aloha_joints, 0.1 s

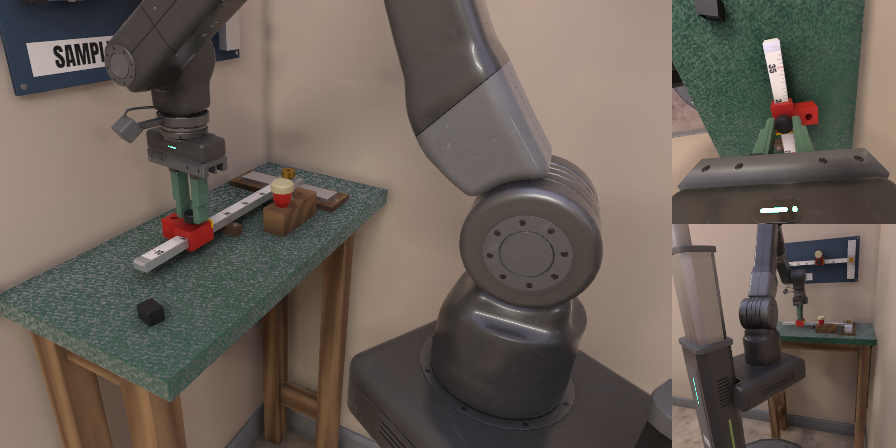R joints -32 37 93 0 50 -83, 489 195 915, 0 0 -100, 91 42 0, 24. Torso joints 457. Base. Camera -176 396 1241, 73 -51 -45, -55 -83 5
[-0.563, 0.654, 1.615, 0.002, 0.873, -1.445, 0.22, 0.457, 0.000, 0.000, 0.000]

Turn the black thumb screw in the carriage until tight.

[-0.563, 0.654, 1.614, 0.003, 0.874, -0.940, 0.12, 0.457, 0.000, 0.000, 0.000]
